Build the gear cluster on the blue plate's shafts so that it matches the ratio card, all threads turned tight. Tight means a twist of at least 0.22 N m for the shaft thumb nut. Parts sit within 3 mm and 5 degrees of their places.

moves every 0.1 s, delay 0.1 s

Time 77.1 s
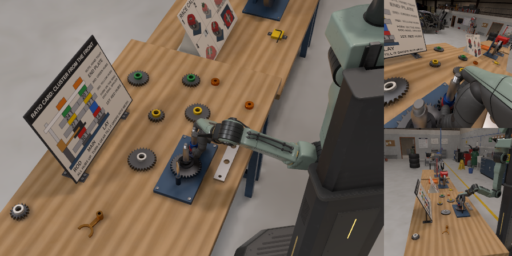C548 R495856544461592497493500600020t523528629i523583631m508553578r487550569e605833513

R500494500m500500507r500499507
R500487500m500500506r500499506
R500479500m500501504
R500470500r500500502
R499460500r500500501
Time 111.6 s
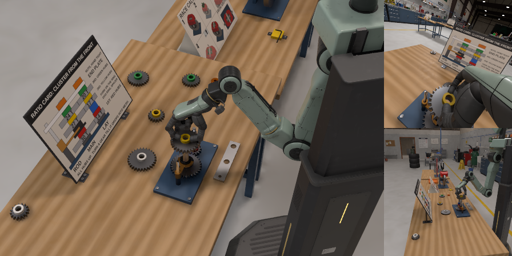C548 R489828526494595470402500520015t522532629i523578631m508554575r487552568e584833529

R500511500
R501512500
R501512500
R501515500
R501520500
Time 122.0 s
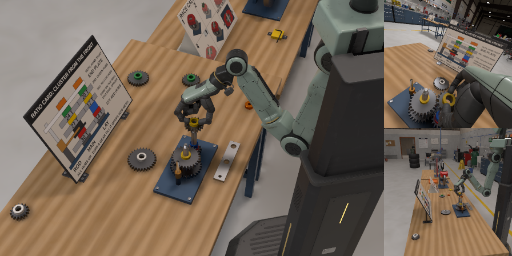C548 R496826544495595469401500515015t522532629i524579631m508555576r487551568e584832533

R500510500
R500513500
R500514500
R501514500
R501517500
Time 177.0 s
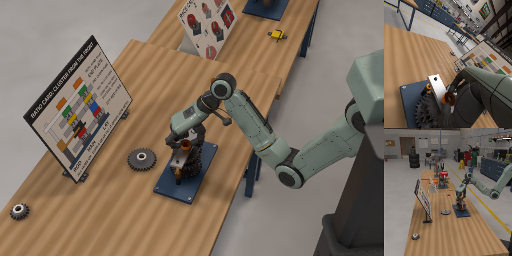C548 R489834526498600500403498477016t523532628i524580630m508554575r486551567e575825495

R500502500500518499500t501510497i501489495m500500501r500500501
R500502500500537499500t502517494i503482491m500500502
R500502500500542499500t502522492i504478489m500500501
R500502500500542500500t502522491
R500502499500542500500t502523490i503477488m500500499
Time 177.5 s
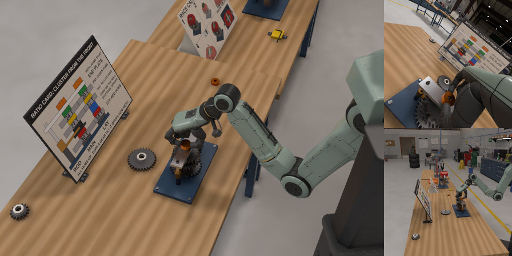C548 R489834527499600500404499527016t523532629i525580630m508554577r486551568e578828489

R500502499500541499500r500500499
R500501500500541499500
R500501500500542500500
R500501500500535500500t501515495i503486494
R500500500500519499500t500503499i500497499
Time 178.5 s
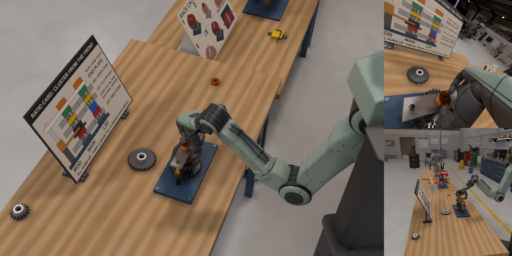C548 R491834529499600500451500587022t523526631i523581630m508554576r486551568e575828482

R484501475500489500500t502504497
R511502482499489499500
R534499506499489500500t500501500i500501500m500499506r500498505
R533498526500489501500t499500500m500500507r500499506
R509501532500489500500m500500507r500499506
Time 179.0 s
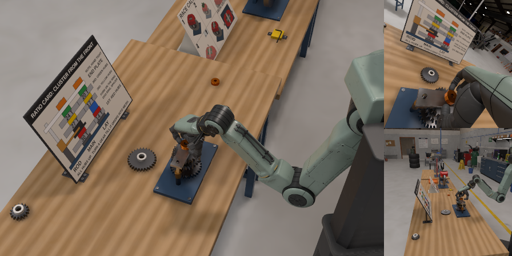C548 R492834525499600500433500574024t523529628i523591632m508553579r487550571e579829481

R482500518500489500500i500494498m500499505r500499504
R467500488500489500500i500499500m500499505r500499504
R474500467500489500500t501502500r500499503
R495501465500489501500t510504499
R514503485501489500500t509505498
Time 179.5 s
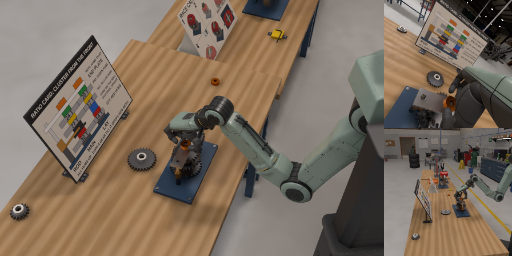C548 R486834523499600499418500558021t520527629i523583630m508552588r487549578e576828484

R526502517500489500500t502501500m500500501r500500501
R520500537499489501500
R499501534499490500500t498499500r500500501
R479500511500490500500i500495498
R473500478501489500500i499499500m499500501
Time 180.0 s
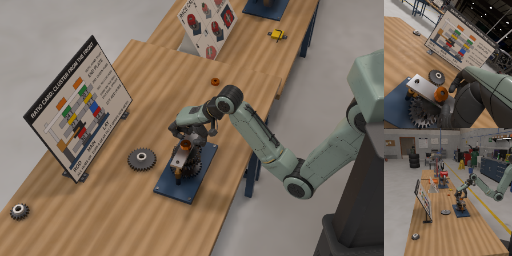C548 R490835533499600499408499539020t523529628i523584630m508552589r487548579e580828487

R486500460501489500500
R507501464500489501500t509504499i500501500m500500501
R518502489500489500500t510506498
R518502524499489499500t503502500
R506501541499489500500t501500500
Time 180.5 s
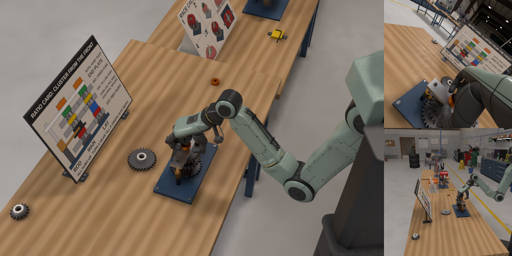C548 R491835522499600500401499517020t523530629i523585630m508552590r487548579e581829486

R488502531500490500500t499499500i500495499
R477500503500490500500i500495500
R483499470500490500500i500499500
R500499458500491500500
R517502468500495500500
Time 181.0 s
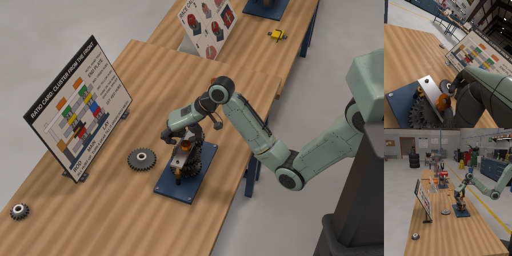C548 R487834527500600499400500497023t513525631i523583630m508552590r487548579e574825493

R520502496501499500500t508505497
R512502528t502501499
R498501541t499500500
R483502529
R477500501i500495499
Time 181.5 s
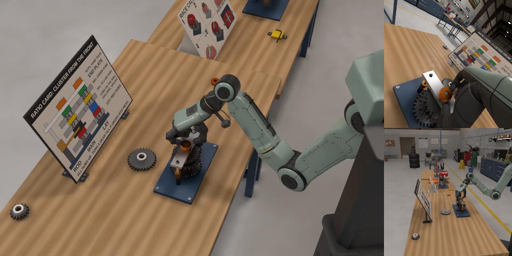C548 R490835532499600500400499493020t523529628i523585631m508552590r487548579e577826494

R486499469i500499500
R503499458
R519501468t509503499
R520502493t511505497
R511502527t504501499
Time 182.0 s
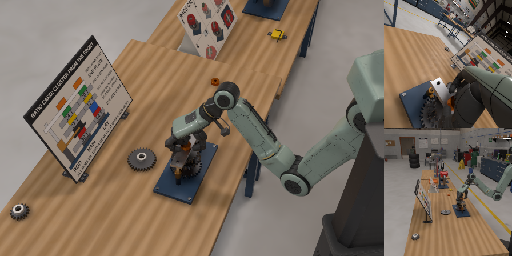C548 R491835521499600500400499493020t521529629i523583630m508552590r487548579e578827490

R503501542t501500500
R503502531
R504501511i500494499
R502499500
Ri500500499
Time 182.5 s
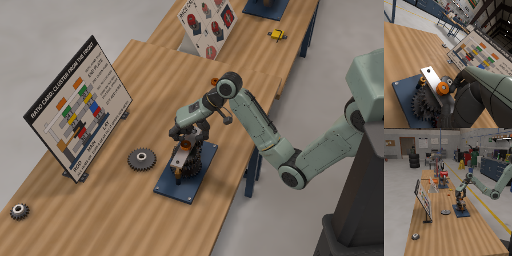C548 R492835533499600499400499493019t523529628i523583630m508552590r487548579e577826495

R499500499i500501500
hold
R500500500
hold
hold
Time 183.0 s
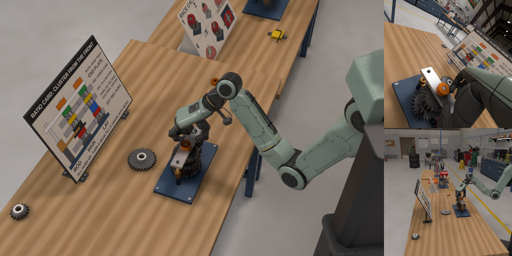C548 R492835533500600500400500494019t523529628i523584630m508552590r487548579e577826495

hold
R500501501
R499500500
R488500499
R474500497
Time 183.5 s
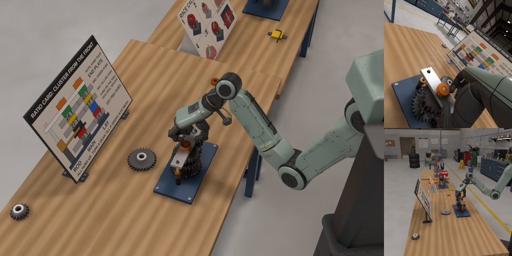C548 R491835533500600500400499494019t523529628i523584630m508552590r487548579e577826495

R478500480
R494500460
R512501462
R524502476t513503499
R516502509t509503498
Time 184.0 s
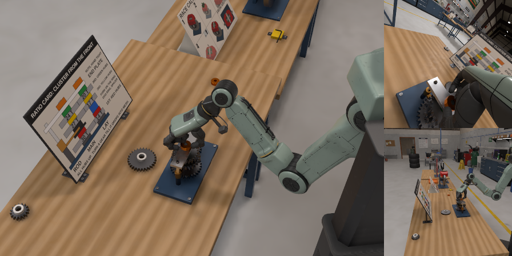C548 R489835522499600500400499493021t520528629i523584630m508552590r487548579e576827491

R504502539t502500500
R489501538
R478501518t498499500i500495499
R481499484
R494499457t499500500
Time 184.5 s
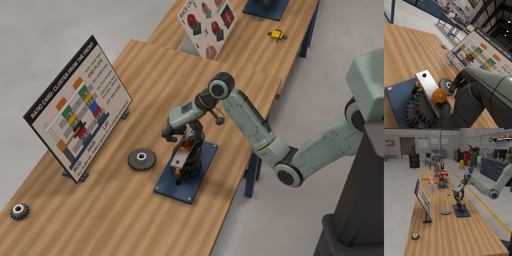C548 R486836533500600499400500493020t523529629i523584631m508552590r487548579e574825496

R512500461t505502500
R524502478t512505498
R517503511t507504498
R504502539t502501500
R489501538
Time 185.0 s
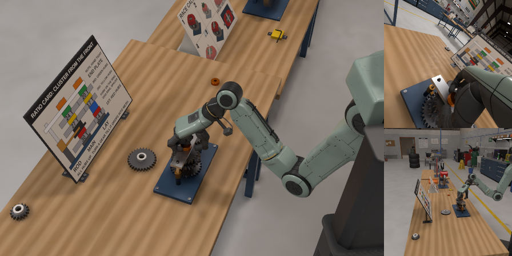C548 R491835525499600500400499493021t523530628i523588631m508552590r487548579e580828490

R479501518t499499500
R482499484
R495499458
R510500461
R519502479t510505498
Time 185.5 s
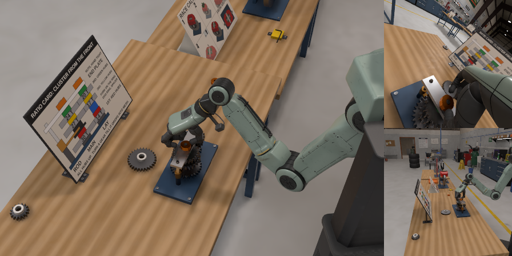C548 R487835524500600500400500493024t516525630i523583631m508552590r487548579e575826493

R514502513t504503499
R503501540t501501500
R491500537
R483501515
R486499483
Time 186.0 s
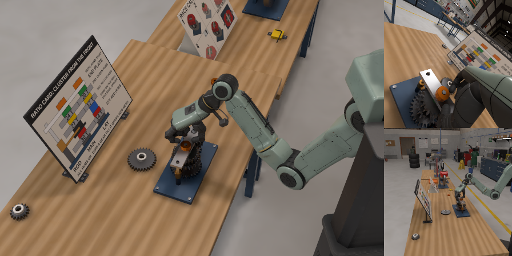C548 R488836533500600499400500493019t523530629i523584631m508552590r487548579e576826495

R497499459
R508500462
R513501481t508504498
R510502514
R502501541t500500499
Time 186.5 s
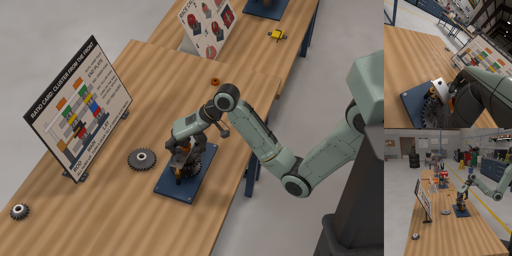C548 R490836521499600500400499493019t523529629i523583631m508552590r487548579e579828489

R493500536t499500500
R486500513
R488499482
R498499459
R508501462
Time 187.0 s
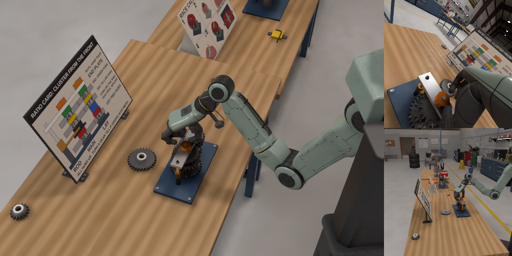C548 R487836529500600500400500494021t515528630i523583631m508552590r487548579e574825494

R512502482t508503498
R509501515t502501499
R502500540
R497500527
R495500495t499500500i500499499
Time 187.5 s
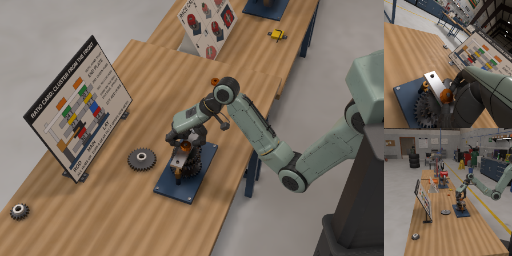C548 R490836531499600500400499494020t523530628i523584631m508552590r487548579e577826493

R495499483t499504501
hold
Rt501503499i501496499m500500499
Rt502511495i502488496m500500497r500500497
Rt502519492i503482493m500499496r500500496
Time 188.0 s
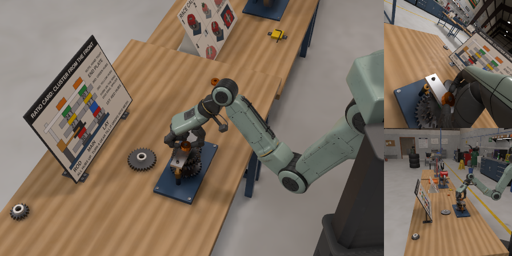C548 R489836527499600500400499494018t522530629i523582630m508552589r487548579e577826492

R499500499500501500500t502522491i503481491m500500496
R499500499500509500500i503482492m500500496r500500497
R499500500500520500500t503524490i504481491m500500496r500500497
R499500500500524500500m500500496r500500497
R499500500500523501500m500500496r500501497
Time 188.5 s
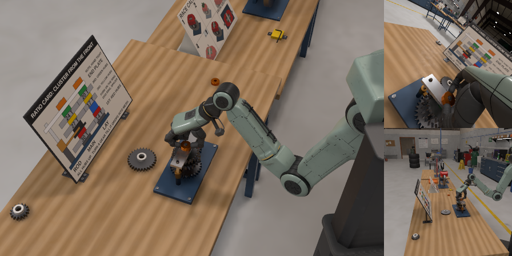C548 R489836527500600500401500514015t521532629i524580629m508552582r487549573e578827490

R499500500500516501500
Rm500500496r500501497
hold
Rm500501498r500501497
R498500500500501500500
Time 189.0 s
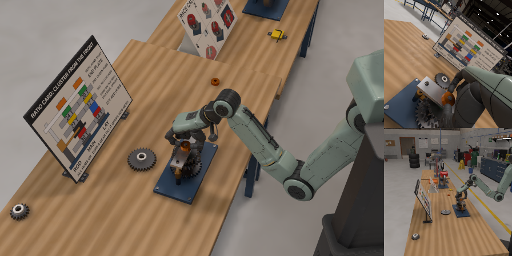C548 R489836527499600500405499531015t519532629i525580630m508552577r487550569e580829486

R498500500500510500500
R499500500499521500500
R499500500499525500500
R499500500500524499500t508523490m500501499r500501500
R499500500500516499500
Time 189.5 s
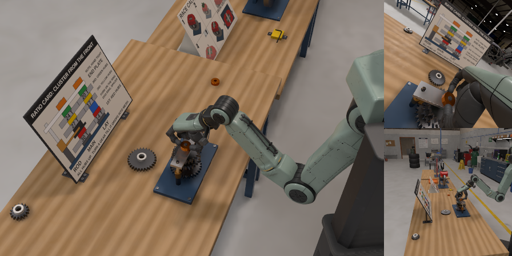C548 R489836526499600499418499557015t518532629i526580630m508553576r487551567e580829484

hold
R499500501500502500500
hold
R499500501500502500500t510523489
R499500501500509499500
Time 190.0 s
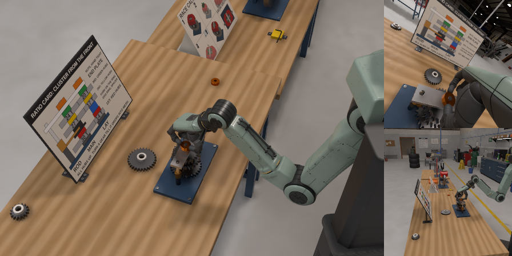C548 R489836526499600500423499564016t518532629i526580630m508554575r486552567e580829483

R499500501500518499500
R499500500500523500500
R499500500500524500500
R499500501499517499500
Rt511523489
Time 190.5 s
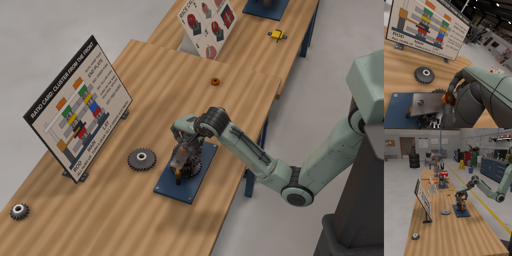C548 R489836526499600500447499585016t518532629i526580630m508554575r487552567e577828481

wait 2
Rt508515494i500488495
Rt502503499i500498499
Rt500499500i500501500
hold
Rt500499500i500501500
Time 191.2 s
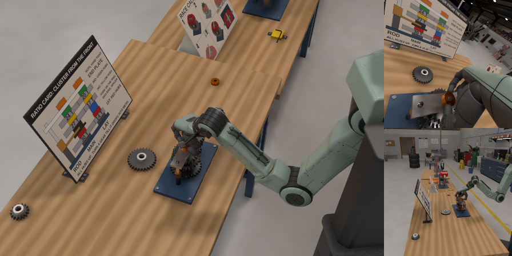C548 R489836526499600500450500586017t517531629i526581630m508554575r486552567e576828481

R499500501500501500500t500499500i500501500
Rt500497500i500503500
Ri500502500
Rt501497499
Rt501499500
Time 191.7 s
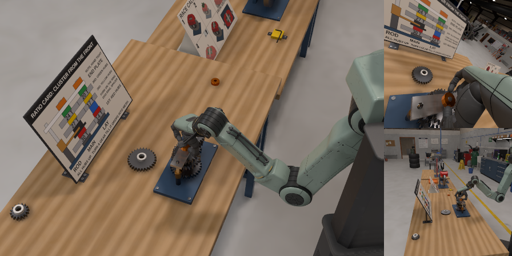C548 R489836527499600500450500587022t517528629i526584630m508554575r486552567e575828481

R500498500t501500500i499500500m500499502r500499502
R501492500t503501500i498501500m500499507r500498506
R501487500t503501500i497501501r500497508
R501484501t503500500m500500507r500498508
R501484504t502497500i498503500m500500507r500499506
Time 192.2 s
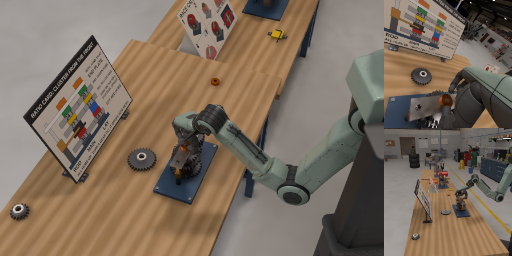C548 R489832527499600500450500587022t520528629i524585630m508553582r487549575e574827481

R502488509i499503500m500499506
R505493518
R510496533
R513499544m500500501
R514502550r500500501
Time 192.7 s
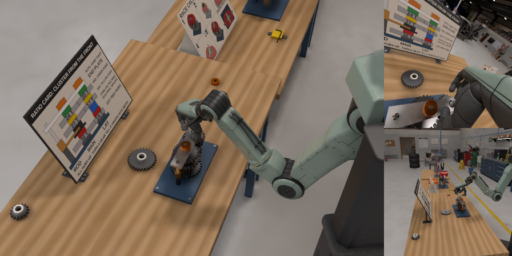C548 R492827538499600499450500587026t522525629i522587631m508552589r487548579e571826486

R515504552
R515506552501501500500
R515507552
R515508552
R515510551
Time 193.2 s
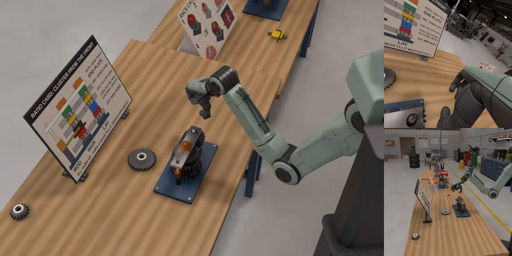C548 R500830567500600499451501587026t522525629i522588631m508552590r487548580e572823498

R515510551
R515511551
R514512551
R514514551
R514515550501501500500
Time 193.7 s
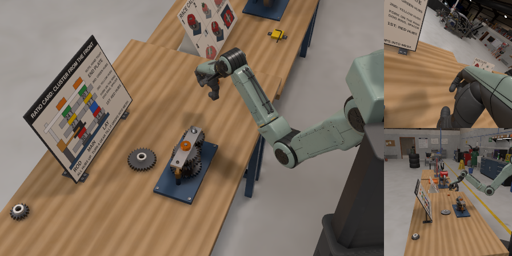C548 R508836596500600499451501587026t522525629i522588631m508552590r487548580e574819511

R514516550
R513517549
R514519549
R513521548501501501500
R512522544
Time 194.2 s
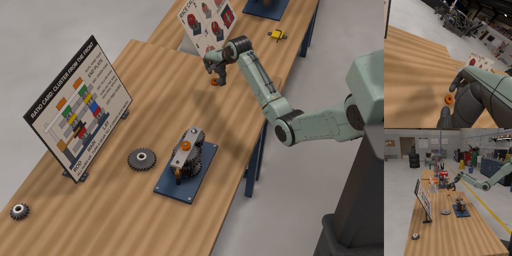C548 R516846624500600499452501588026t522525629i522588631m508552590r487548580e575811526

R510522536
R507520526
R504515517
R502511510
hold
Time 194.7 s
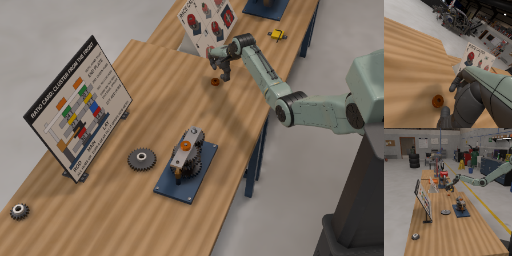C548 R521856640499600499452501588026t522525629i522588631m508552590r487548580e576802538

hold
R499500499
hold
R499502500
R498506500
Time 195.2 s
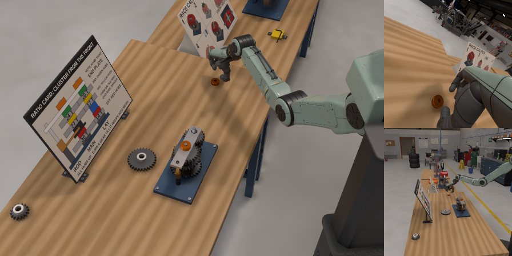C548 R521857640499600500452500588026t522525629i522588631m508552590r487548580e576801538

R497511499
R496516499501500499500
R495519499
R495518499
R496515499
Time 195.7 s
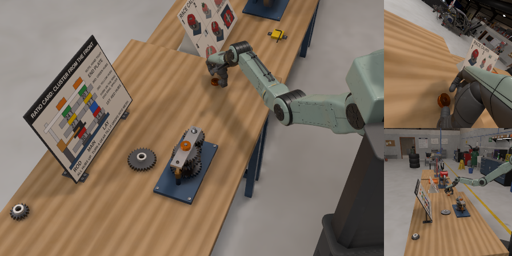C548 R519866640500600500452500588026t522525629i522588631m508552590r487548580e574800538

R498509500
R499504500
hold
hold
R500500500t500501500i500499500
Rt500505500i500495500
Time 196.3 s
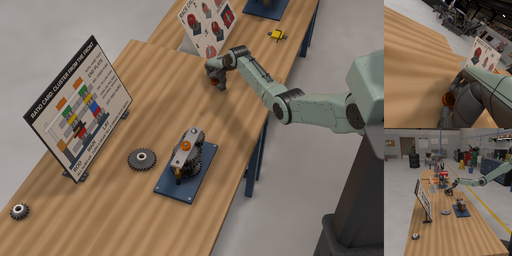C548 R518869640500600500452500588026t522525629i522588631m508552590r487548580e574799539

hold
Rt501504500i501495500
Ri501495500
R500500500t500502500i501495500
Rt500500499i500498499r500500499
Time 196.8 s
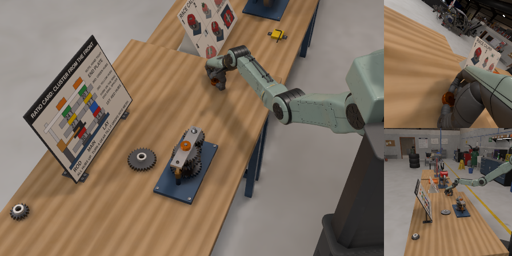C548 R518869640500600500452500588018t523529629i523581631m508552590r487548580e574799539

Rt500504498i500496498m500500497r500500497
Rt501507497i501493496m500499496r500500496
Rm500500496r500500496
Rt500508498i501490497m500500496r500500496
Rm500500496r500500497
